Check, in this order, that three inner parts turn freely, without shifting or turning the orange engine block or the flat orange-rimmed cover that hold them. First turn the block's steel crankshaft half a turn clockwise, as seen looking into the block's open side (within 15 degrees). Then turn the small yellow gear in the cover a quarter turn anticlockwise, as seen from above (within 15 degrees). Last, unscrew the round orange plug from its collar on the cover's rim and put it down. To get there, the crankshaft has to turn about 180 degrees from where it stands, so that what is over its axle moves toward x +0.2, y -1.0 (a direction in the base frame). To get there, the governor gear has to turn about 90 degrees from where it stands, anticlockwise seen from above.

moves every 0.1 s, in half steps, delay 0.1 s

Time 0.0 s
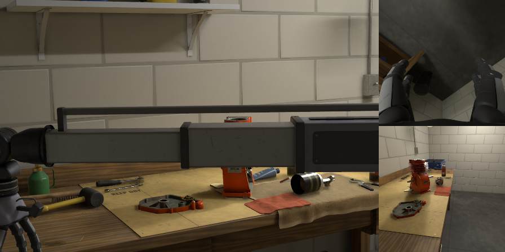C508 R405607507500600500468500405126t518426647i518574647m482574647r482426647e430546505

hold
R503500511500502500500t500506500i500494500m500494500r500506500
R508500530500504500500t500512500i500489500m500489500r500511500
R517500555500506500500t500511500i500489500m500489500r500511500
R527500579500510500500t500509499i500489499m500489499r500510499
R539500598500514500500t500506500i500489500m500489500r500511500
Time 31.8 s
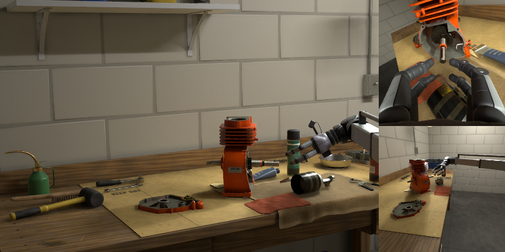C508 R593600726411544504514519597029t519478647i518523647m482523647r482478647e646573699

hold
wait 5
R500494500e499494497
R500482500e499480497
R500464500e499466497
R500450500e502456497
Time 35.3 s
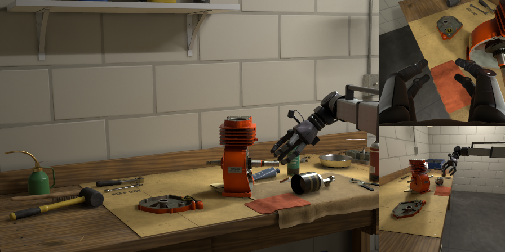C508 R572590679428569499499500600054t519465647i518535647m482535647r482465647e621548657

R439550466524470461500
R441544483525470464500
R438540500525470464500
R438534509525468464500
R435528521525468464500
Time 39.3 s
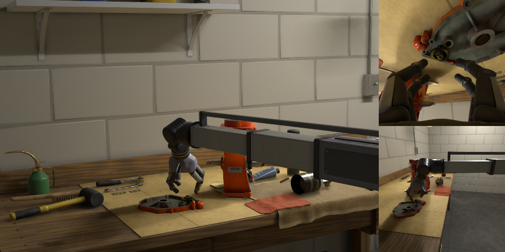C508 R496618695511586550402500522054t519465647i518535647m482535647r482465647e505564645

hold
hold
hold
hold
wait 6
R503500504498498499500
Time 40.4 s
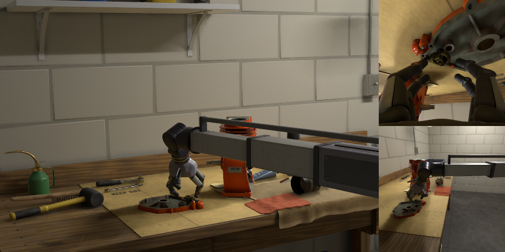C508 R496621695511585551402500522054t519465647i518535647m482535647r482465647e505568644

R505502507497494501500
R506506510495492502500
R506508510492492502500
R502510508490494501500
R502510505490498501500
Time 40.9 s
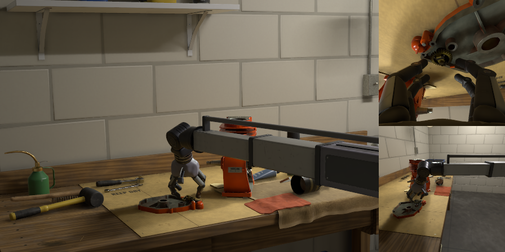C508 R497622697508588547401500517054t519465647i518535647m482535647r482465647e507568649

R501508503490500501500
R501506503493500501500
hold
hold
hold
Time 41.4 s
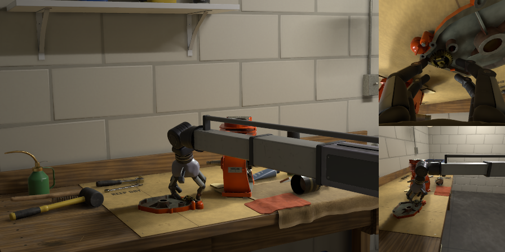C508 R497624697507590542401500516054t519465647i518535647m482535647r482465647e508568652

Rt500505500i500495500m500495500r500505500
hold
Rt500505500i500495500m500495500r500505500
Rt500505500i500495500m500494500r500505500
Rt500505500i500495500m500494500r500505500
Rt500502499i500498499m500498499r500502499
Rt500505498i500493498m500494498r500506498
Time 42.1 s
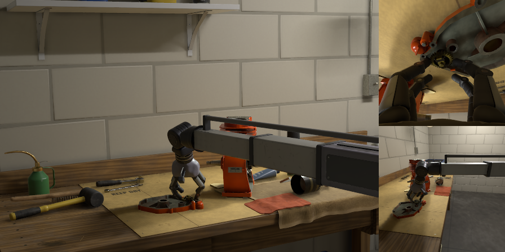C508 R497623697507590542401500516043t519471647i518530647m482527647r482473647e508568652

Rt500508498i500487497m500490497r500510497
R500500500500492500500t500509498
R498500499500476500500t500510498i500487497m500493498r500508498
R498500499500458500500m500496499
R496500500500442500500i500487497
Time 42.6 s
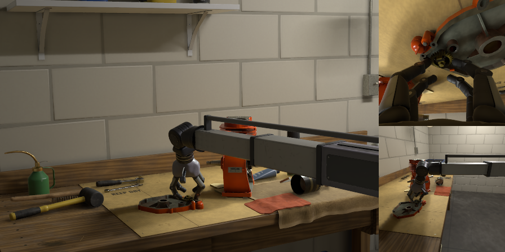C508 R497623697503590543400500506040t519472646i518528646m482517644r482483644e511568651

R494500499500430500500r500501500
R494500499500426500500
R495500497499426502500
R495500497500428500500
R495500497500428500500
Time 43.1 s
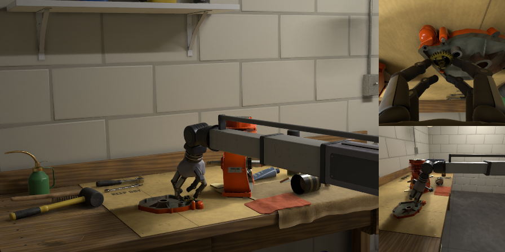C508 R494623697478590536415500447040t518472646i518528646m482515643r482485643e523568654

R496500495500428500500
R497500496500426500500
R497500496498426499500
R497500496498434499500
R499500497500446500500
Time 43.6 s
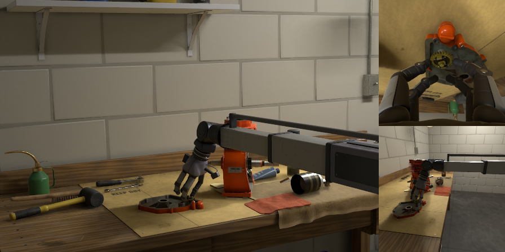C508 R493623695461591516463500407040t518473646i518528646m482515643r482485643e530568665

R499502497499464502500t500506499i500490498m500504501r500497501
R501502498499482502500
hold
R500500500t500507498i500489497m500500501r500499500
Rt500509498i500487497m500498500r500501500
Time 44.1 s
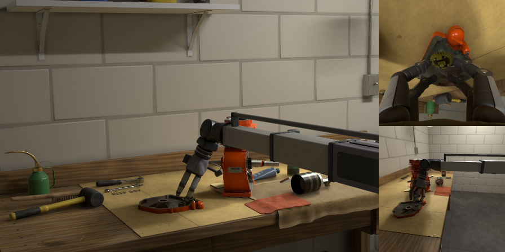C508 R493624694458590507484500401040t518472647i518528646m482518645r482482644e531568669

R500500500500500500500m500496499r500503499
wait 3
Rt500505499i500492498
Rt500501500i500499500m500501500r500499500
Rt500499500i500501500
Rt500499500i500501500m500502500r500498500
Rt500498500i500502500m500503500r500497500
Rt500497500i500502500m500504501r500496501
Rt500494500i500506500m500511502r500489502
Rt500496500i500504500m500513502r500488502
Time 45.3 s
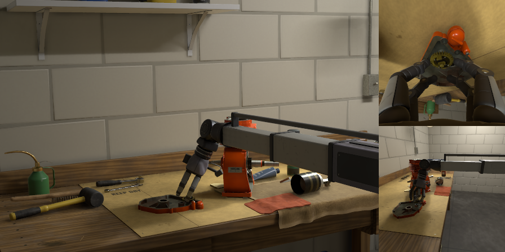C508 R493624694458590507485500401047t518469647i518532647m482519644r482481644e531568668

Rt500499500i500502500m500512502r500489502
Ri500499500r500493501
R500498500501500503500m500504501r500496501
R502494501501502507500r500497501
R503490499502502513500i500499500
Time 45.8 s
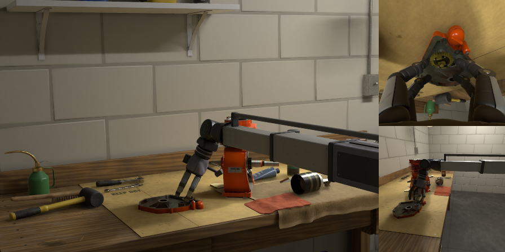C508 R493623694457590507484500401051t518467647i518534647m482532647r482469646e532568668

R503484499503502515500m500501500r500499500
R504482500504500518500
R504480500503500515500
R504484500502500513500
R500488500501500510500
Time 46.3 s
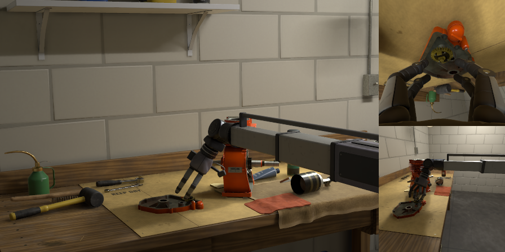C508 R493619694445583509483500401051t518467647i518533647m482533647r482467647e539568666

R500496500
hold
hold
hold
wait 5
R506498497501514503500t500502500i500499500m500499500r500501500
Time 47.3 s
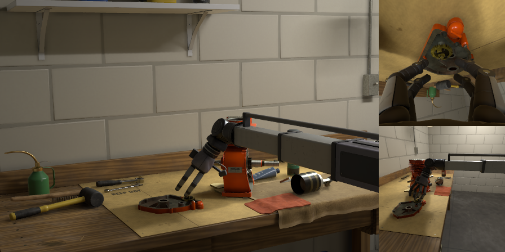C508 R493618694442581510483500401051t518467647i518533647m482533647r482467647e541568666

R511498492501530503500t500507500i500493500m500493500r500507500
R516498488502548501500t500513500i500488500m500488500r500512500
R513500489500558500500t500513500i500488500m500488500r500512500
R515500490500564500500t500513500i500488500m500488500r500512500
R516500493500566500500t500506500i500488500m500488500r500511500
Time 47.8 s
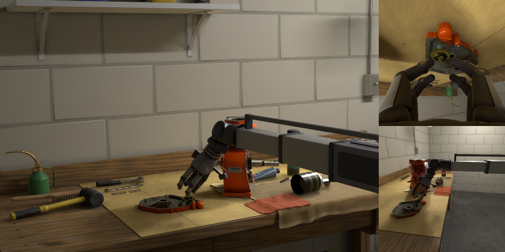C508 R497618693450581532446500416024t518481647i518521647m482521647r482480647e540568651

R514500492500568500500t500506500i500495500m500495500r500505500
R514500492500566500500i500494500m500495500r500505500
R515500490500566500500t500508498i500492497m500492497r500508497
R517500491500566500500t500502500i500497500m500498500r500502500
R515500490500566500500r500501500
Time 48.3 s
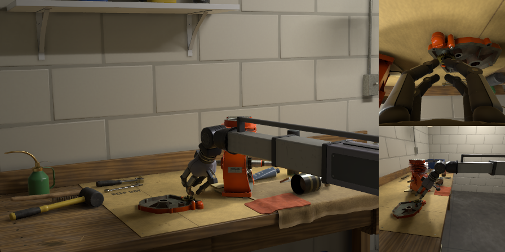C508 R502618691477581554408500460004t518490646i518510645m482510645r482490645e530568637

R515500490500566500500m500502501
R515504490497566501500
R516508493493566501500
R511510497491554500500
R504510500490540501500
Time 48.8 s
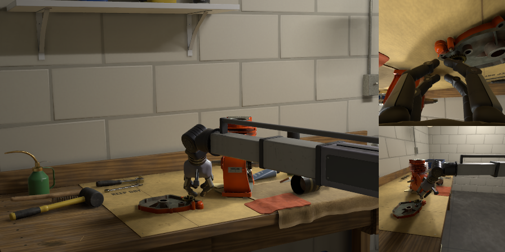C508 R506619689506582557401500510007t518489647i518512647m482512646r482489646e519568634

R502514501487524502500
R501516503485510503500
R501516503485502503500
R501512503486500504500
R501510503489498503500
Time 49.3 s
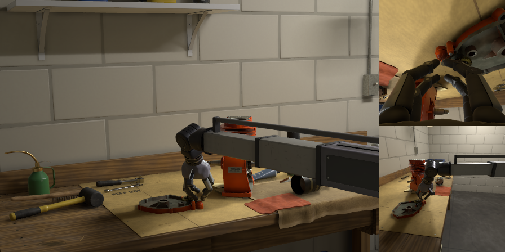C508 R507623689511589544403500525007t518489647i518512647m482512646r482489646e515568642

R501508503492498502500
hold
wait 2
Rt500504500m500497500r500502500
Rt500506500m500495500r500504500
hold
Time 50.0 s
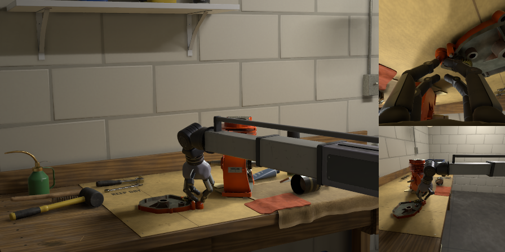C508 R507624689510591541403500524005t518490647i518512647m482511647r482489646e516568644

Rt501501499m500495500r500504500
Rm500496500r500504500
Rt500508496i500490496m500492496r500508496
R500500500500498500500t500509497r500507496
R497500501500486500500
R497502501500470500500
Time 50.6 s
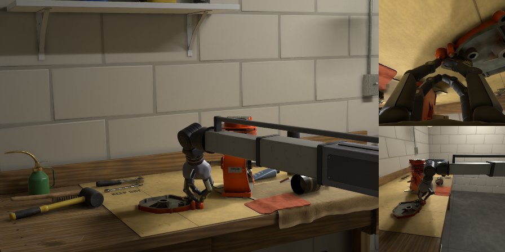C508 R507624689510591541403500523003t518493647i518512647m482506646r482494646e516568644

R495502502500450500500
R493502501500438500500
R493502501502430501500
R493502501502430501500
R492502498501428498500
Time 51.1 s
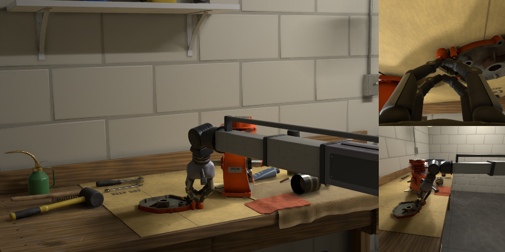C508 R505623689489591541403499476000t519494646i518510645m482506646r482493645e527568644

R492502498503426499500m500493497r500507497
R492502498503428499500t499508496i500492497m500492496r500508496
R494502499502428501500i500491497m500490496r500510496
R495502497502430501500r500509496
R495502497502428501500t500509496i500490496m500489495r500510495
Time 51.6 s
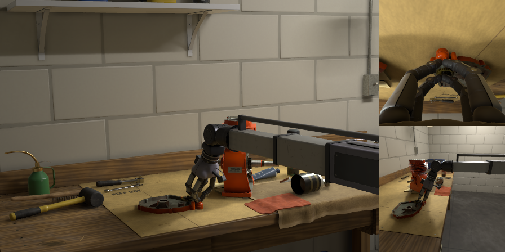C508 R503623688467591527435499424000t518495646i518509645m482505646r482494645e537568651

R496500495500428500500t500510495i500489495m500488494r500512494
R497500496500428500500t501511495i500488495m500487493r500513494
R497500496502428501500t501512494i500486494m500486492r500514493
R498500495502430501500t500513494i500485493m500485492r500515492
R500502496500442500500i500484493m500484492r500517492
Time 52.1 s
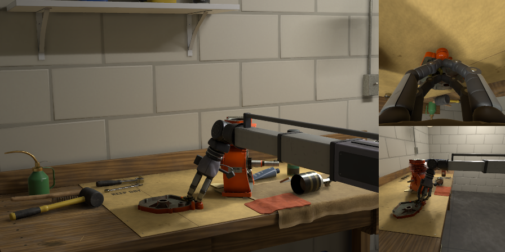C508 R502623686457590504492500400000t518495646i518508645m482505645r482494645e540568663

R500502496500456500500t500514493i500483492m500483491r500518491
R501502498500474500500i500481491m500481490r500519490
R501502498t501515492i500480490m500480489r500520489
Rt501516491i500479489m500479488r500521488
Rt501517491i500478488m500478487r500522488
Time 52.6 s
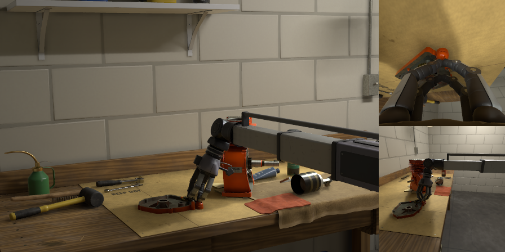C508 R502623685458590492519500402000t518495646i518508645m482505645r482494645e540568668

R500500500499500502500
R503496499499500506500t501512494i500484492m500484491r500516492
R503490502498504512500t500500499i500495498m500497498r500503498
R503488502498524512500t500492501i500504501m500506501r500495501
R503490504499550511500t500492501i500505502m500507501r500494501
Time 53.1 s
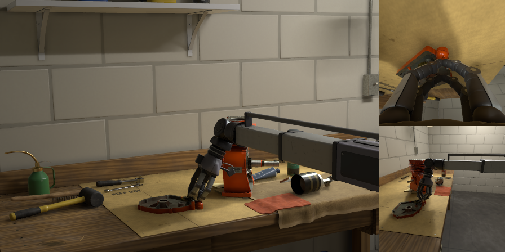C508 R503622686452588494513500401000t518494646i518508645m482507645r482493645e543568667

R501496503502580505500
R503498504501600503500r500497501
R503500504500606500500
R502500505500604500500
R502500505500604500500
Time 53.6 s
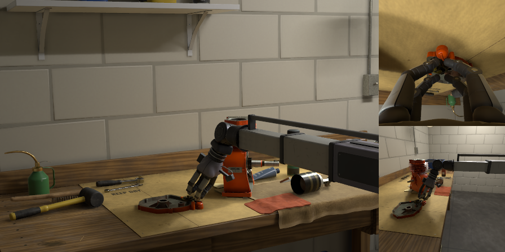C508 R504621688461586532436500423008t519488647i518512647m482512646r482488646e540568647

R503498504500600500500
R503500502500600500500
R505500503500602500500
R506500501500604500500
R507500499500610500500
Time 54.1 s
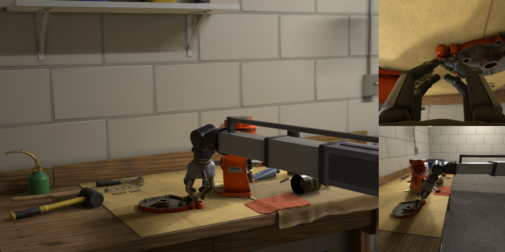C508 R506621689496586550400500492008t519488647i518512647m482512646r482488647e525568638

R507500499500612500500
R505500498500612500500
R504500497500614500500
R505500496500612500500
R505500496500608500500
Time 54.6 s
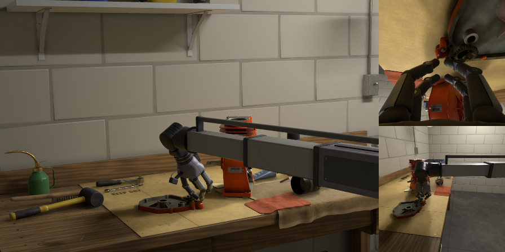C508 R509621688542586528446500584008t519488647i518512647m482512646r482488647e499568652

R502502497499588502500
R502502497498560503500
R504506497499530506500
R503510499500510509500
R502510501499502511500
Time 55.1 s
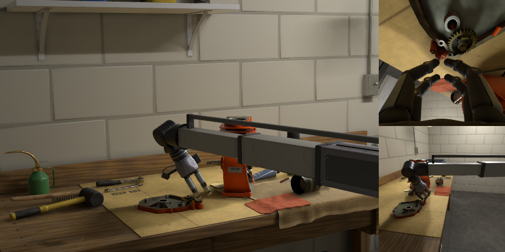C508 R509622686547588505490499600008t519488647i518512647m482512646r482488647e496568664

R502506501498500508500
hold
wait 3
Rt500502500i500498500m500499500r500502500
Rt500505500i500495500m500496500r500505500
hold
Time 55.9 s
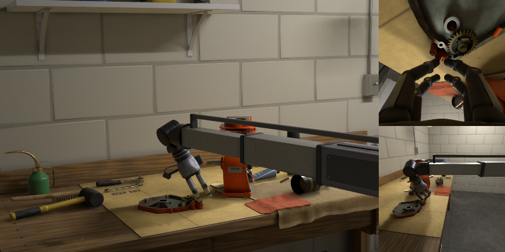C508 R509623686543590504490500600006t519489647i518512647m482512646r482489647e498568664

Rt500503500i500495500m500495500r500505500
R500502500500498500500t500499500i500499500m500495500r500504500
R499502502500480500500m500495500
R498502503500454500500t500508497i500490495m500492496r500508496
R498502503500426500500i500490496
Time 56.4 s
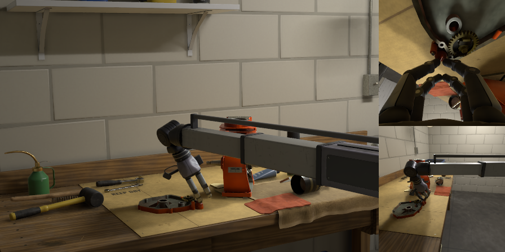C508 R509623687542590511476500597003t518490647i518509647m482506647r482494647e499568661

R497500505500402500500
R494500506500388500500
R493500505501386498500
R494500503501386498500
R492502502501384498500
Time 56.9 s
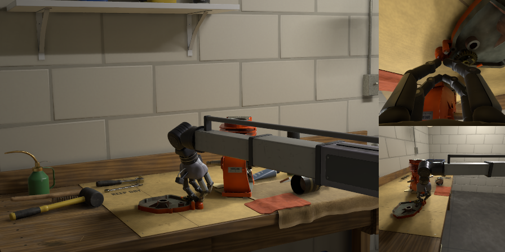C508 R507623689517590540408500540002t518493647i518510647m482507646r482495646e512568645

R493502501500386500500
R494502499500390500500
R495502497501390498500
R495500497501392498500
R497502494501390498500
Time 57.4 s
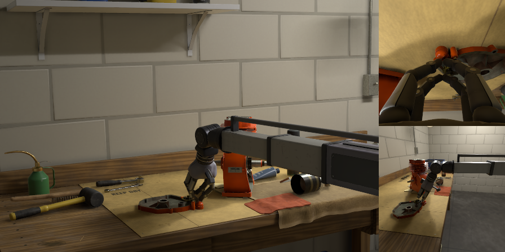C508 R504623689480590539411499455000t519494646i518510647m482507646r482495646e528568644

R497502494501390498500
R498502495503390499500
R500502496503388499500
R502502497503396499500
R503502499502416501500
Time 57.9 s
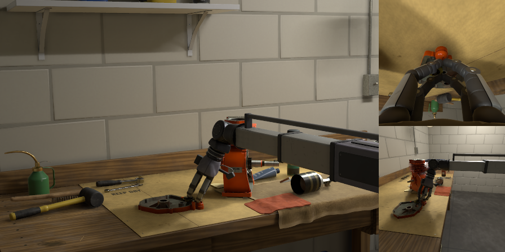C508 R502623685455589502494500400000t518496645i518510647m482507646r482495646e541568662

R502502501502444501500
R501502503502470501500
hold
hold
R502496505500500504500t500502499m500494497
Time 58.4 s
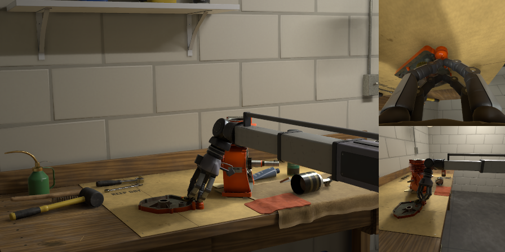C508 R502623685456589491519500402000t518496645i518510647m482507646r482495646e541568668

R502490505499504511500t500500499i500493497m500497498r500504498
R502488505500524512500t500495501i500499499m500502500r500498500
R503490502500550509500t500493501i500504500m500505501r500494501
R502494501500578504500i500505501r500494501
R502498505500600500500i500504501
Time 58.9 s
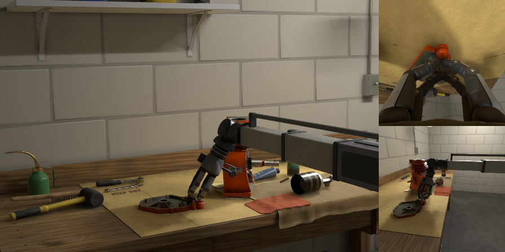C508 R503621686449586502495500400003t518490646i518509646m482510646r482492646e545568664

R503500504500606500500
R503500504500606500500
R504500505500602500500
R503498504500598500500
R503500502500600500500
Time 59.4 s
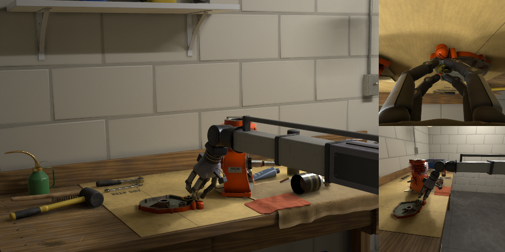C508 R504621688474586544414500450008t518488647i518512647m482512647r482488647e534568641

R503500502500602500500
R505500503500606500500
R506500501500608500500
R507500499500612500500
R505500498500612500500
